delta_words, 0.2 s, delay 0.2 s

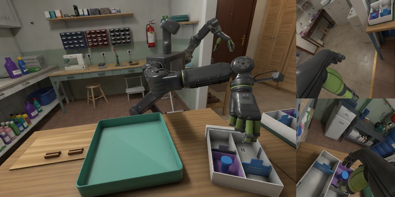R 290 318 357, 0 100 -5, -30 -5 -95, 40, tips 15 19 125, 23 74 126, 6 74 125, -10 40 62, -21 40 56. L 564 153 1116, 0 100 0, -75 0 66, 96, tips 15 12 123, 21 -106 124, 4 -106 125, -13 -107 122, -28 -104 102. Base. Camera 465, -3 42 91, 100 8 0

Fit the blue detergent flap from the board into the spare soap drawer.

R left 52 up 28 away 68 tipaway 3 open 1t500500500i500500500m500500500r500500503l500500503 L right 0 B500500500
